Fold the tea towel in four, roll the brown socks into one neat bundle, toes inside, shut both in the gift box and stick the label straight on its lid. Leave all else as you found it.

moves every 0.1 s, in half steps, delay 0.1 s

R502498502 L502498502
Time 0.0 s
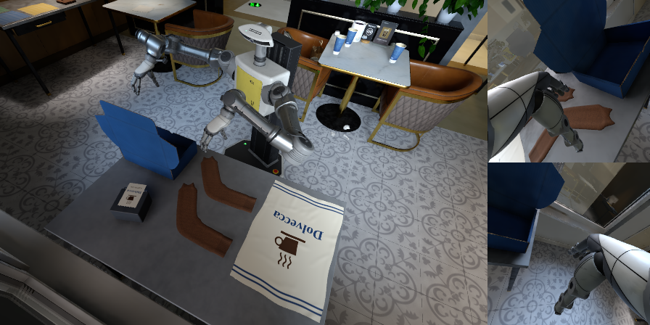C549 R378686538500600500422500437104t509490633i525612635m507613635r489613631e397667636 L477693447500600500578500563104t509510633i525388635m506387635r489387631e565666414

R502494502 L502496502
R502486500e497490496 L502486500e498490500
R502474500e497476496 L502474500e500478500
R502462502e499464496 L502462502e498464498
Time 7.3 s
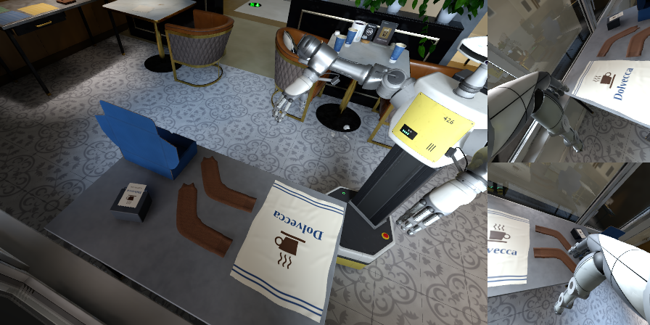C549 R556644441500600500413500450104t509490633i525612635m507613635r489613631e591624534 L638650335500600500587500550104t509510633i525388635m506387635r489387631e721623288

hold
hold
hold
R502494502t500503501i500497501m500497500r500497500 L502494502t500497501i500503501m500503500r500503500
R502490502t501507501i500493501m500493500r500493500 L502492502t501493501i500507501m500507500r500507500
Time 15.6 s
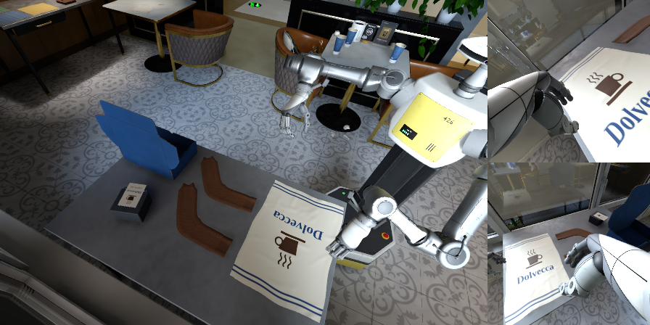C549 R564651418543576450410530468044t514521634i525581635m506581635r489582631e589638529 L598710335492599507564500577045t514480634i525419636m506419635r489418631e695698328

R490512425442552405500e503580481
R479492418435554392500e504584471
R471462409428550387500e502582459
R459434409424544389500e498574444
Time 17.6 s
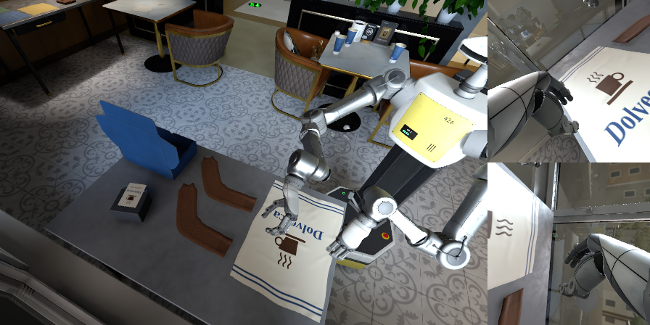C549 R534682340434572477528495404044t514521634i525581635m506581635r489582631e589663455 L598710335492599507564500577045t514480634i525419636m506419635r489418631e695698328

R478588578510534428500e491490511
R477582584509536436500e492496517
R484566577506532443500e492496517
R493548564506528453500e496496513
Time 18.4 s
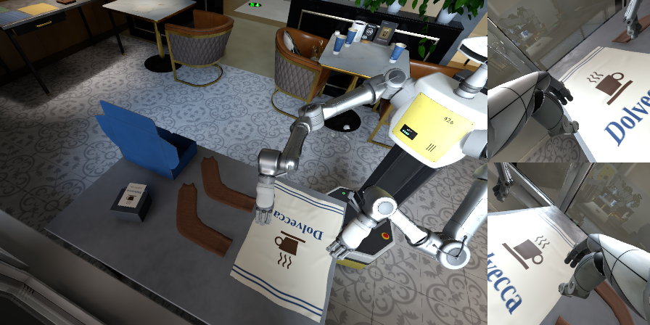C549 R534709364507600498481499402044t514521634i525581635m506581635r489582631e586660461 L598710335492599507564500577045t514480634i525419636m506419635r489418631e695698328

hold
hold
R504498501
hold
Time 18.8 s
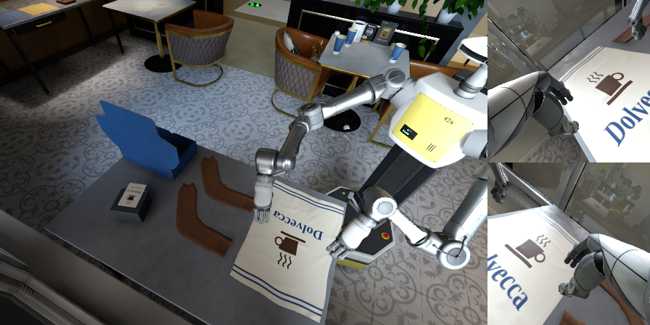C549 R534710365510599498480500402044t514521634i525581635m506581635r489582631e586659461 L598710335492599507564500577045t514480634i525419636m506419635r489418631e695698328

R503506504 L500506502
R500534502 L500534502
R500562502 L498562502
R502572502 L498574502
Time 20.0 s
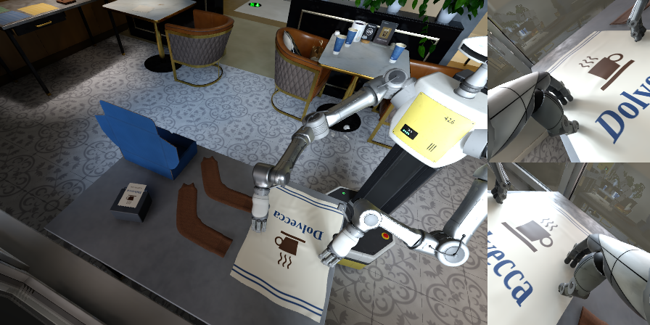C549 R534732366510600498480499402043t514521634i525581635m506581635r489582631e592667454 L597732335491599506564501577044t514479634i525419636m506419634r489418631e702705332

Rm500501501
Lm500500502
R503512504 L502510500
R503510504t500502500i500499500m500500501r500498500 Lt500499500i500503499m500500501r500502500
Rt501505500i500496500m500496501r500495500 L502510502t501496501i500506500m500504501r500505500
Rr500495500 Lt501496500r500505500
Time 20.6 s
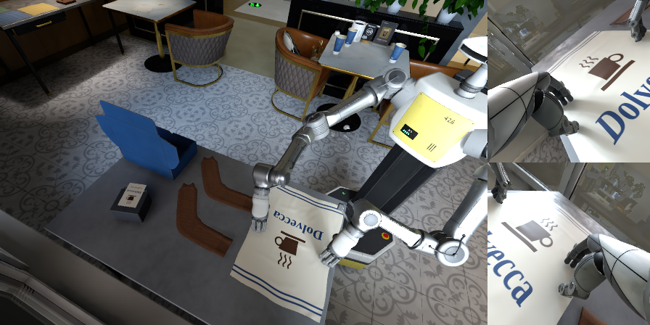C549 R534732365510600498480500402042t514521634i525579635m506579635r489579631e592667454 L597732335491599506564501577043t514480634i525422635m506420635r489420631e701705332

Ri500496500m500496501r500495500 Lt501495500i500505500r500505500
Rt501504500i500496500m500496501r500495500 Lt501495500i500506500m500504500r500505500
Rt501504500i500496500r500495500 Lt501496500i500506500m500504500r500505500
Rt501504500i500496500m500496500r500495500 Lt501495500i500505500m500504500r500505500
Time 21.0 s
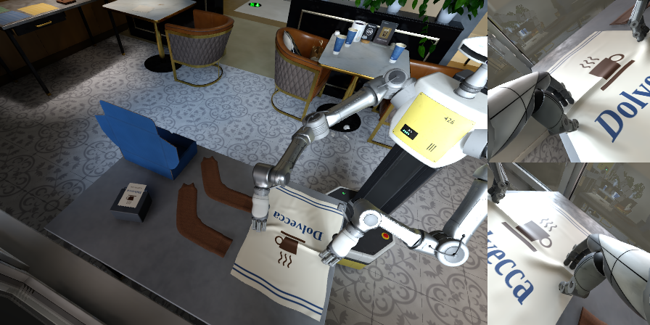C549 R534732365509600498480499402033t514525634i525574635m507574635r489572631e592667454 L597732335491599506564501577033t514476634i525429636m507425635r489427631e701705332

Rt501504500i500496500m500496500r500495500 Li500506500m500504501r500505500
Rt501504500i500496500m500496501r500495500 Lt501495500i500506500m500504501r500505500
Rt501505500i500496500m500497501r500495500 Lt501495500i500506500m500504501r500505500
Rt501505500i500496500m500496501r500495500 L502510500t501495500i500506500m500504501r500505500
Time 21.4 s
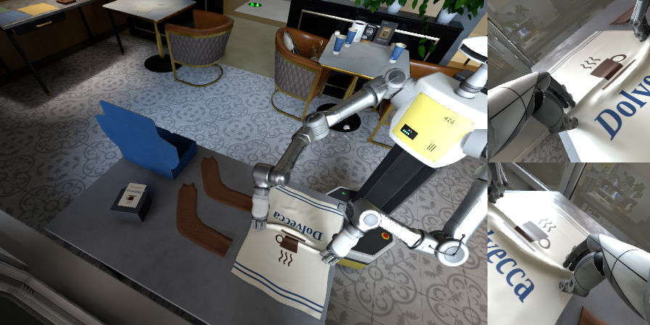C549 R534732365510600498480500402025t515528634i525569635m507570635r489566631e592667454 L597732335491599507564500577023t515472634i525436636m507429635r489434631e701705332

Rt501505500i500496500m500496501r500495500 Lt501495500i500507499m500504500r500505500
Rt501505500i500495500m500496501r500495500 Lt501495500i500507499m499504500r500505500
Rt501505500i500495500m499496500r500495500 Lt501495500i500506500m499504501r500505500
Rt501505500i500495500m499496500r500494500 Lt501494500i500505500m500504501r500505500
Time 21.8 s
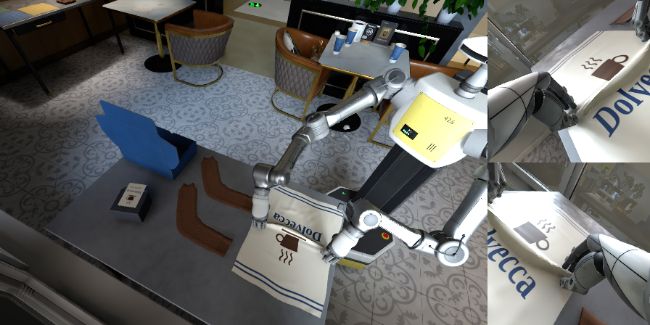C549 R534732365510600498480500402014t516533634i525563635m507565635r489560632e592667454 L597732335491599507564500577012t516467634i525442636m506434635r489440632e701705332

Rt501505500i500495500m500496501r500494500 Lt501494500i499507498m500504500r500505500
Rt501505500i500495500r500494500 Lt501494500m500505500r500506500
Rt501505500i500495500m500496501 Lt501495500r500506500
Rt501505500i500494500m500496501r500497499 Lt500499500m500504501
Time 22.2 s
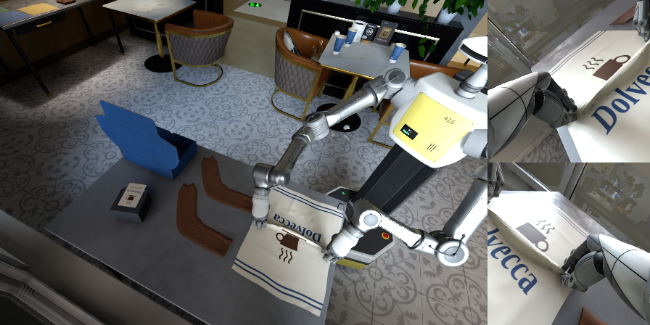C549 R534732365510600498480500402005t516537634i525558636m507560635r489553632e592667454 L597732335491599507564500577003t516462635i525447635m507439635r489446632e701705332

Rt501506500i500494499m500496501 Lm500504500
Rt501509497i499495498m500498499 Lm500505500
Rt502520493i497489496m499495498 Lm500505500
Rt504530488i495484493m499492497 Li500499500m500505500
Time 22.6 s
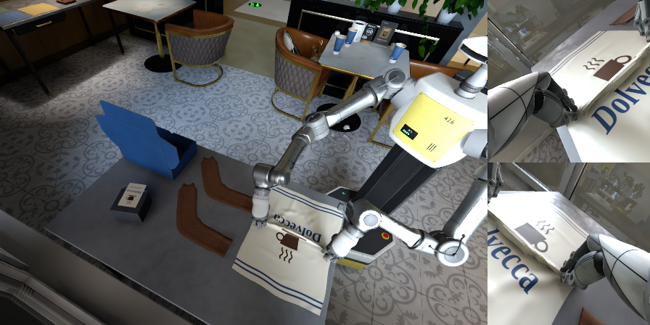C549 R534732365510599498480500402000t517540634i525554636m507557635r489551631e592667454 L597731335491599506564501577000t516462635i525448635m507444635r489449632e701705332

Rt504530487i495483492m499491496 Lm500505500
Rt503529488i493484493m499492497 Lt501492498i499502499m499501499
Rt503528488 Lt502481494i498508497m499503498
Rt503528487i492485493 Lt503472489i496514494m499506496
Rt503528487m500492497 Lt503472487i496515493m499508496
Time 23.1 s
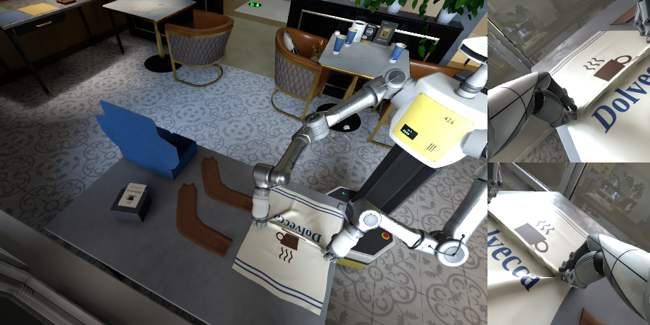C549 R534732365510599497480499402000t517543634i528552635m506556634r489551631e592667454 L597732335491599506564501577000t517459634i525447635m506445635r489449632e701705332

Rt503528487i493484493 Lt503473488i497516493
Rt503529487i496482492 Lt502477489
Rt503529487 Lt502478490
Rt503529487i493484492 Lt502478490i493513494m500509496
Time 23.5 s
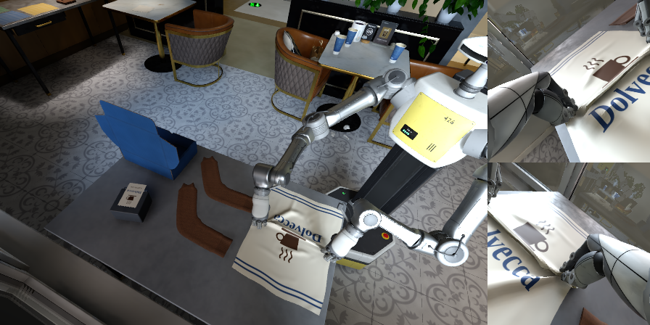C549 R534732365510599497480499402000t517543634i526553636m506554634r489551631e592667454 L597732336491599507564501577000t518453632i528449635m505445635r489449632e701705332

R501502506t503529487i494482492 L506504499t502478490
R501480506t503528487 L506482499t502478490
R501456504t503528487i492483492 L504458499t502478490
R503438504t503529487 L504440501t502478490
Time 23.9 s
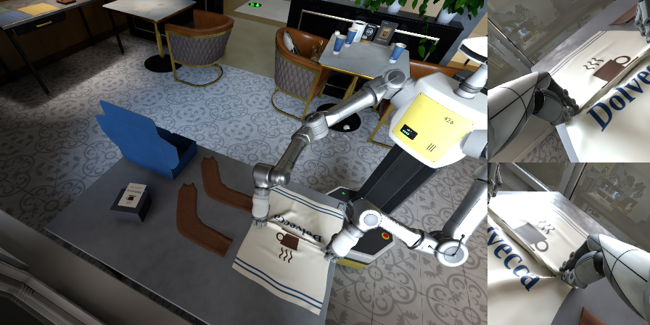C549 R534731365510599498480500402000t517543634i527553635m506554634r489551631e591667455 L597730335491599507564500577000t518452632i529449635m505446635r489449632e701705332

R505438503t503529487 L502440502t501482492i492513494m501504499
R505462503t503529487 L502462502t502480490i492514493m501504498
Rt503529487 Lt502480490i493517492m500504498
Rt503529487 Lt502479490i497518492m499502498r500496500
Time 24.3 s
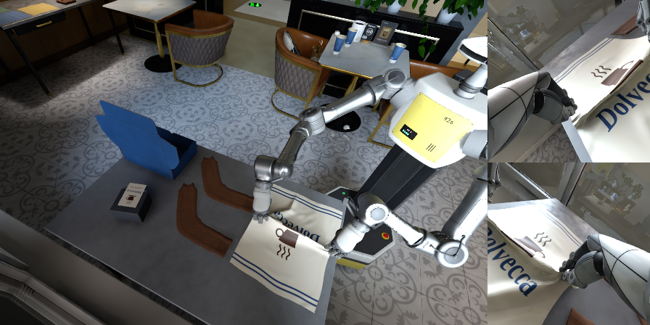C549 R534720366510599498480500402000t517543634i528553635m506554634r489551631e588664459 L597720335492599507564500577000t519451632i523443636m507451633r489449632e698702331

Rt503529487 Lt502479490
R504496501t503529487 Lt502479490
Rt503529487 Lt503488494i502514494m500499500
Rt503529487 L501498504t501496498i504509497m501497502
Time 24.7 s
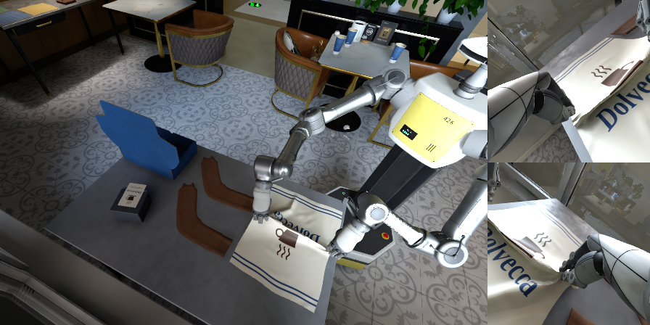C549 R534720366510599498480500402000t517543634i528553635m506554634r489551631e588664459 L597720335492599507564500577000t518451632i519442636m506451632r489445632e698702331

Rt503529487 Lt499504500i504505498m501496502
Rt503529487 Li501504499
Rt503529487 Lt499504500i500503499
Rt503529487 Lm500496502
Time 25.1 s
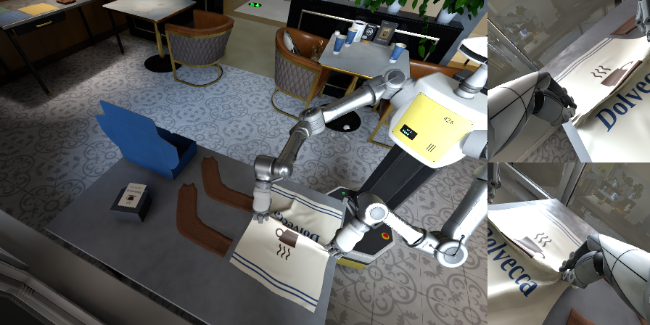C549 R534720366510599498480500402000t517543634i528553635m506555634r489551631e588664459 L597720336492599507564500577000t518453632i525443636m506450633r489445632e698702331

Rt503529487
R502502502t503529487 L501502504t499505501i500499500m500493502r500497500
R502508502t503529487 L499504506t498513502i501487502m500488502r500488500
R502510502t503529487 L497506508t497520501i501482501m500479501r500485500
R502512502t503529487m500493496 L495508509t497518501i499483501m500485500r500483500
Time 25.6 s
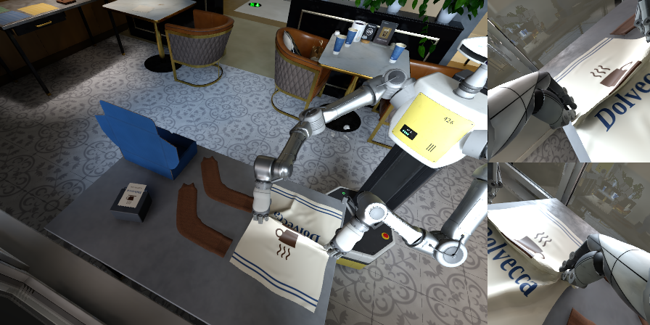C549 R534721366510599498480500402000t517543634i528553635m506555634r489551631e589665458 L597721336492599507564500577009t516463633i526436637m506439635r489437632e697702332

R502512502t503529487 L495508509i499489499m500488500r500488500
R504512501t503529487m499493497 L497508508t499504501i499495499
R505510503t503529487 L497508508t500500501i500499499
R503512504t503529487 L497508508t500499500i500500499e494496501
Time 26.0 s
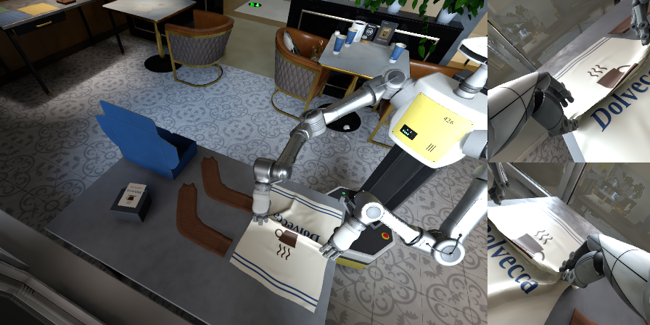C549 R534724365510599498480500402000t517543634i528553635m506555635r489551631e590666458 L595723338492599507564500577038t514477634i525422636m506423636r489423632e697703333

R502512502t503529487 L497510506
R504510501t503529487 L497512506
R504506501t503529487 L499518506t500499501i500501500
Rt503529487 L501524504
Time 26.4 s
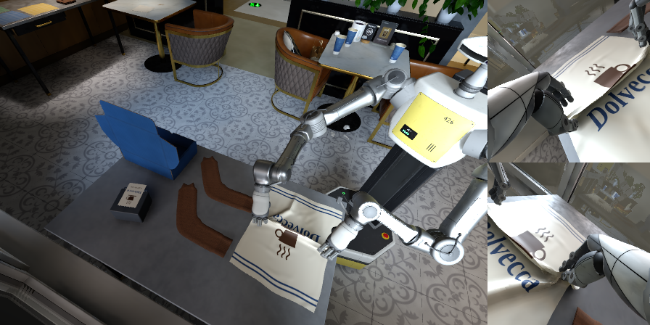C549 R534727366510599498480500402000t517543634i528553636m506555635r489551631e590667457 L594726339492599507564500577037t514476634i525423635m506423636r489423632e697703334

R502500502t503529487m500492496 L501530504t500499500
Rt503529487 L502532502
R504498501t503529487 L502524500
Rt503529487 L502512500
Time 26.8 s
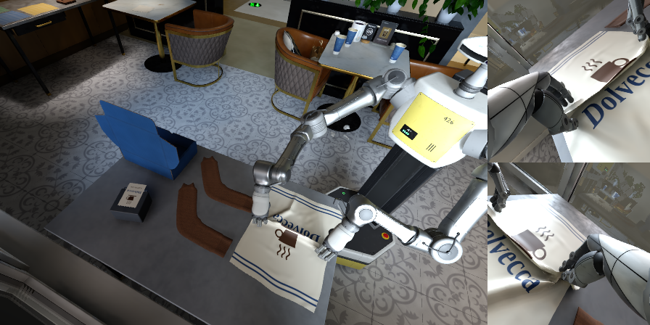C549 R534728366510599498480500402000t517544634i528553636m506555635r489551631e590667456 L594731340492599507564500577035t514475634i525424636m506423635r489423632e698705335

Rt503529487
Rt503529487 Lt500499500i500503500m500501501r500503500
Rt503529487 Lt501496500i500506500m500504501r500506500
Rt503529487
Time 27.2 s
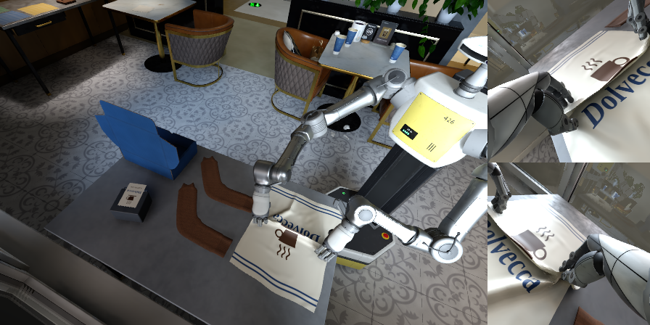C549 R534728366510599498480500402000t517544634i528553636m506555635r489551631e591667456 L594732340491599506564501577034t514475634i525425636m506425634r489424632e698705335

Rt503529487 Li500506500m500503501r500506500
Rt503529487 Lt501497500i500506500m500503501r500506500
Rt503529487 Lt501497500i500506500m500503501r500506500
Rt503529487 Lt501496500i500506500m500503501r500506500
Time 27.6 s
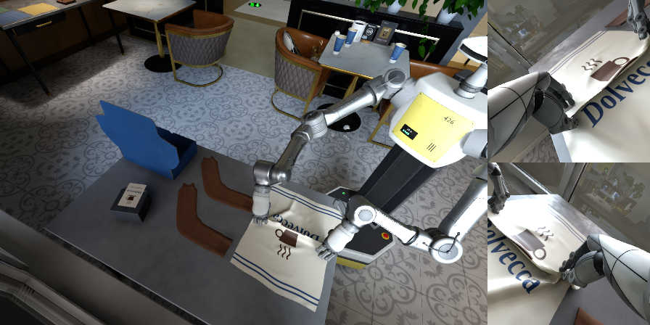C549 R534728366510599498480500402000t517544634i528553636m506555635r489551631e591667456 L594732340492599506564500577024t515472634i525433636m506430634r489432632e698705335

Rt503529487 Li500506500m500503501r500506500
Rt503529487 Lt501496500i500506499m500503501r500506500
Rt503529487 Lt501496500i500507499m500503501r500506500
Rt503529487 L502508502t501495500i500506500m500503501r500506500
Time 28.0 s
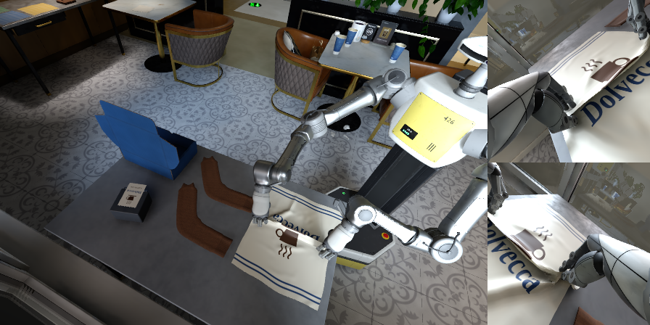C549 R534728366510599498480500402000t517544634i528553636m506555635r489551631e591667456 L594732340492599507564500577015t515469634i525441635m506436634r489440632e698705335

Rt503529487 Lm500503501r500506500
Rt503529487 Lt501495500i500505499m500503501r500506499
Rt503529487 Lt501495500m500503501
Rt503529487 Lt501495500m500503501
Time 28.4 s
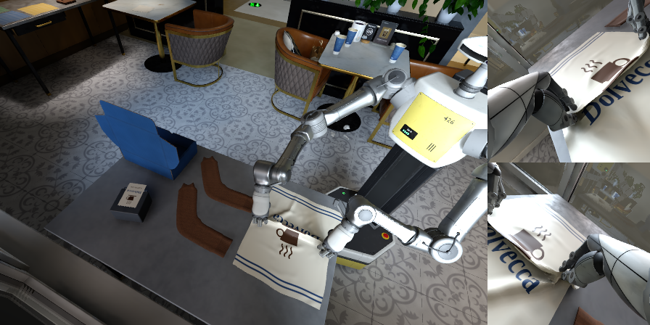C549 R534728366510599498480500402000t517544634i528554636m506555635r489551631e591667456 L594732340492599507564500577005t516465634i525447635m506441634r489448631e698705335

Rt503529487 Lt501495500m500503501
Rt503529487 Lt501494500m500503501
Rt503529487 Lt500499500m500503501
Rt503529487 Lm500504501
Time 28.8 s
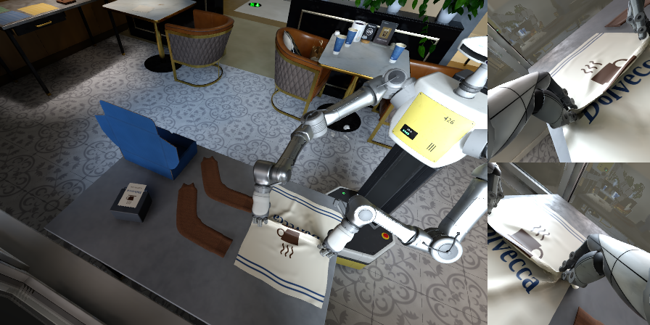C549 R534727366510599498480500402000t517544634i528554636m506555635r489551631e591667456 L594732340492599507564500577000t516462635i526447635m506446635r489449631e698705335

Rt503529487 Lt501490497i498503499m500500499
Rt503529487 Lt502478493i497509496m500502498
Rt503529487 Lt504469488i496514494m500505497
Rt503529487 Lt504469487i496515493
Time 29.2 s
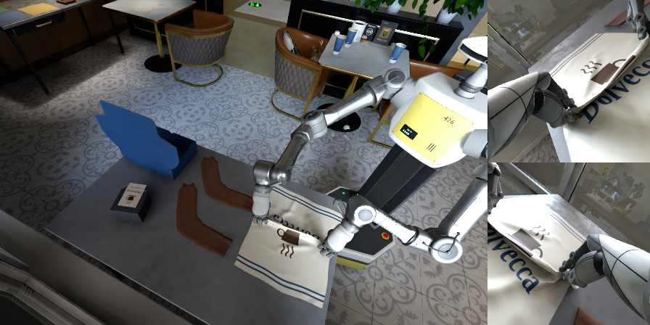C549 R534727366510599498480500402000t517544634i528554636m506555635r489551631e590667456 L594732340492599507564500577000t517460634i527447635m507446634r489449631e698705335

Rt503529487 Lt503471487
Rt503529487 Lt504470487i494515493m499508497
Rt503529487 Lt504470487i499518492
R502496502t503529487 L502506500t504470487
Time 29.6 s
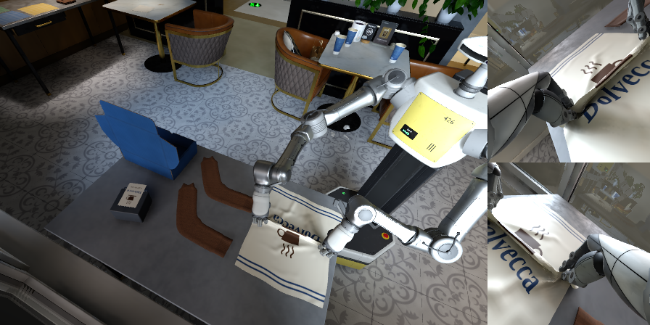C549 R534728366510599498480500402000t517544634i528554636m506555635r489551631e591667456 L594732340492599507564500577000t517459634i526447635m507447634r489449631e698705335

R502488502t503529487 L504490499t503470487
R502480502t503529487 L504474499t503470487
R502474502t503529487 L502460500t504470487
R504472501t503529487e494482497 L502456502t504470487m499508496e482484488
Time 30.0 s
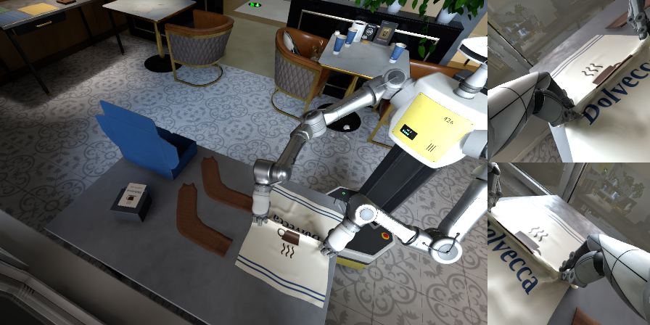C549 R534724366510599498480500402000t517544634i528554636m506555635r489551631e590666458 L594727340492599507564500577000t517458634i524446636m506446635r489449631e697704334

R505472503t503529487 L502458502t503471487
R502476502t503529487 L502460502t503471487
R502486502t503529487 L500476502t503471487
Rt503529487 L502492502t503471487
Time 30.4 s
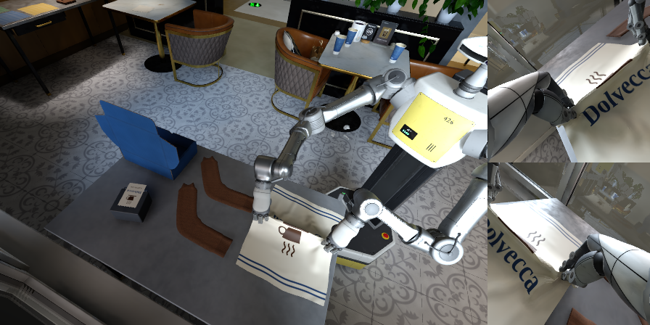C549 R534720366510599498480500402000t517544634i528554636m506555635r489551631e588664459 L594720340491599507564500577000t517458634i524445636m506447635r489449631e695702333

Rt503529487 Lt503471487
Rt503529487 Lt503471487
Rt503529487 Lt503471487
Rt503529487 Lt503471487
Rt503529487 Lt503471487
Rt503529487 Lt503471487
Rt503529487 Lt503471487
Rt503529487 Lt503472487
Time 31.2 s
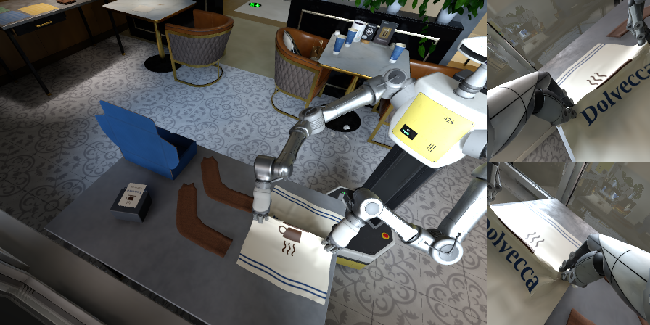C549 R534720366510599498480500402000t517544634i528554636m506555635r489551631e588664459 L594720340492599507564500577000t517457634i524445636m506447635r489449631e695702333

Rt503529487 Lt503472487
Rt503529487 Lt503472487
Rt503529487 Lt503472487
Rt503529487 Lt503472487
Rt503529487 Lt503472487
R502496502t503529487 Lt503472487
R503466504492500501500t503529487 L502468502493500505500t503472487
R505426503480498503500t503529487 L503428504484498512500t503472487
R503402508473498506500t503529487 L505402507478498517500t503472487e480478485
R503396510471498506500t503529487 L505396507476498517500t503472487e475472481
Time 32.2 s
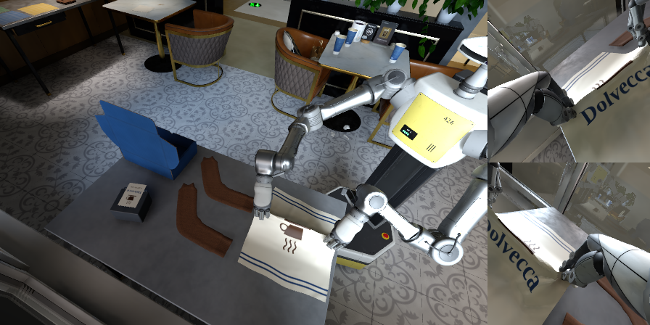C549 R534708366508599486481488403000t517544634i528554636m506555635r489551631e586664468 L594707340484599497563513577000t517457634i524445636m506447635r489449631e693699331

R503398508470498504500t503529487 L505400503476498517500t503472487e473470483
R503400506470496504500t503529487 L503400504478498517500t503472487e472468486
R503404508472498504500t503529487 L501404504478500517500t503472487e472468486
R504410512474502504500t503529487 L496412503480502517500t503472487e473466483
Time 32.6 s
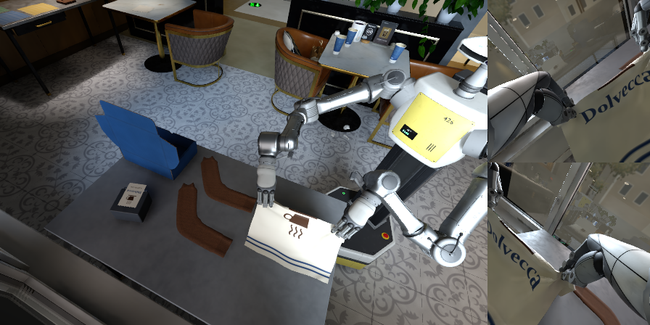C549 R534689366504595468483469406000t517544634i528553636m506555635r489551631e584663476 L594689340473595482559531574000t517457634i524445636m506447635r489449631e689695328

R503430524480514503500t503529487 L484430498486512512500t503472487
R505454536488524502500t503529487 L467454493493524507500t503472487
R506472544494532501500t503529487 L454472488496532503500t503472487
R506482546498536500500t503529487 L447480485498536502500t503472487
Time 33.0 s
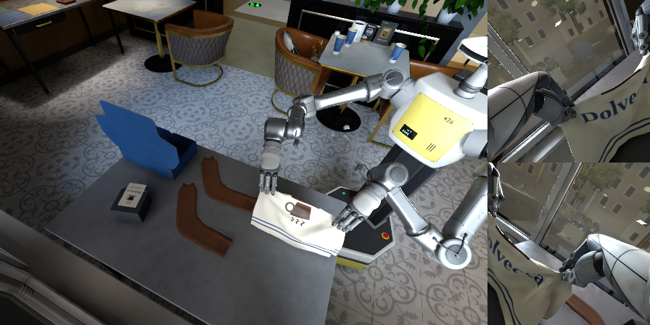C549 R534676371497590457473458413000t517544634i528553636m506555635r489551631e584664486 L588676339463590478565542564000t517457634i524445636m506447635r489449631e685688324

R507484548500538500500t503529487 L447484483500538502500t503472487
R507484550500538500500t503529487 L447484483502540502500t503472487
R507484550500538500500t503529487 L445484485502540502500t503472487e506462467
R505486550500540500500t503529487 L443486484502540502500t503472487
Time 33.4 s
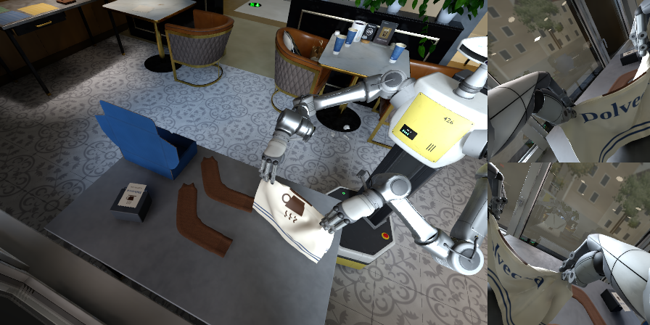C549 R535672383484590460448458426000t517544634i528554636m506555635r489551631e589672497 L575672336459591490581542541000t517457634i524445636m506447635r489449631e686679316

R506488546500540500500t503529487 L443486486502540502500t503472487
R508490541502538500500t503529487 L442490490502540502500t503472487
R511494535502538500500t503529487 L439494496500540502500t503472487
R514498530502540500500t503528487 L436496503500540502500t503472487
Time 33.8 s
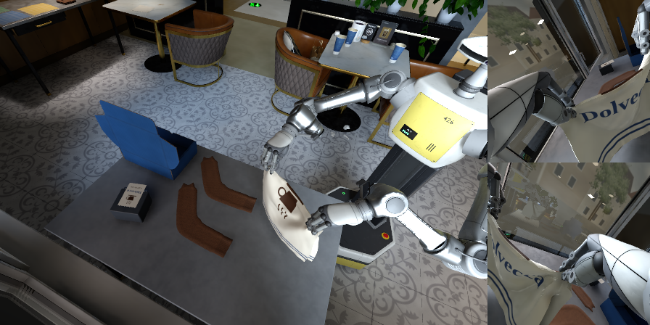C549 R536670392474590465429458444000t517544634i528554636m506555635r489551631e592678497 L561670335458591502590541515000t517457634i524444636m506447635r489449631e683670312

R516502526502540500500t503528487 L432500507502540502500t503472487
R517504524502540502500t503528487 L431502510502538502500t503472487
R519504522502540502500t503528487 L431504510502538502500t503472487
R519506522502540500500t503528487 L431502510502538502500t503472487
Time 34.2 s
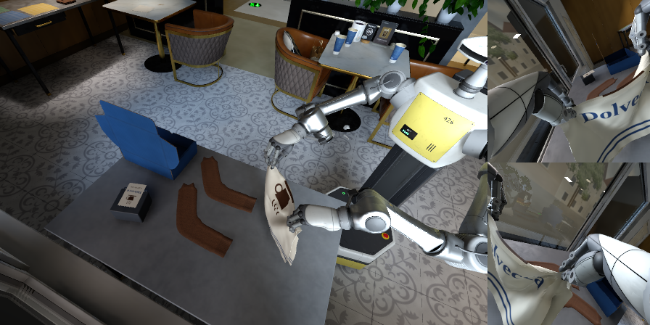C549 R538670397465590473417457464000t517544634i528554636m506555635r489551631e594683494 L548671337460591513591541492000t517457634i524444636m506447635r489449631e676662313

R517504520502538500500t503528487e505510465 L431502510502538502500t503472487
R519506520502538500500t503528487e503506463 L431500510500538502500t503472487
R523510517502534500500t503528487 L447504509500532502500t503472487
R530516512502530500500t503528487 L467512509500526502500t503472487
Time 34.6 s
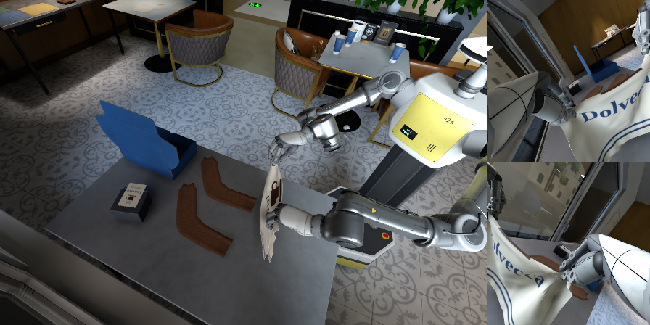C549 R541672402459590483410457488000t517544634i528554636m506555635r489551631e596686487 L533672339465591524585541468000t517457634i524444636m506447635r489449631e661648322

R539524503502520500500t503528487 L499524504500518502500t503472487
R550534493502510500500t503528487 L530532498500510502500t503472487
R557540488t503528487 L551538487500504500500t503472487
R558542484502502500500t503528487 L558542484t503472487
